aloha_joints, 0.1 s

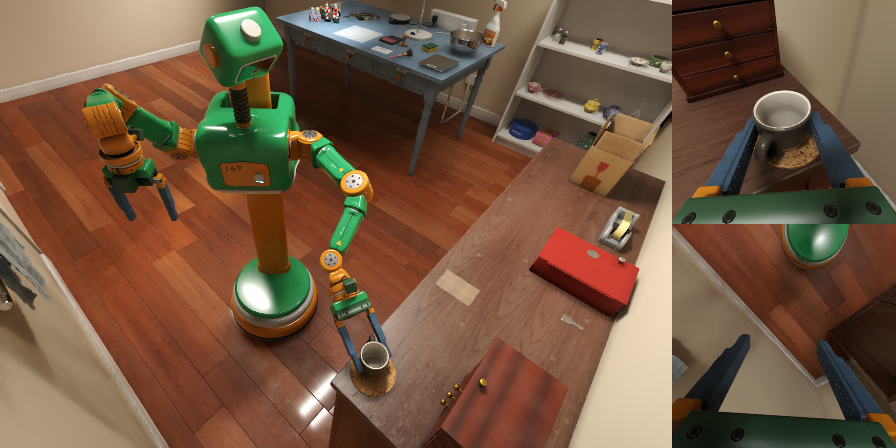R joints 149 21 -131 65 -37 104 -150, 366 -159 1010, 0 0 -100, 0 100 0, 80. L joints 93 39 -117 70 20 -48 -77, 625 323 838, 85 38 -36, 41 -91 0, 58. Torso joints 642. Camera 908 200 1554, -69 6 -72, 4 100 5
[1.618, 0.682, -2.050, 1.220, 0.343, -0.835, -1.346, 0.73, 2.606, 0.363, -2.293, 1.132, -0.647, 1.814, -2.617, 1.00, 0.642]

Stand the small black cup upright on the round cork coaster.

[1.618, 0.678, -2.049, 1.213, 0.347, -0.833, -1.349, 0.63, 2.606, 0.364, -2.293, 1.133, -0.647, 1.814, -2.617, 1.00, 0.642]
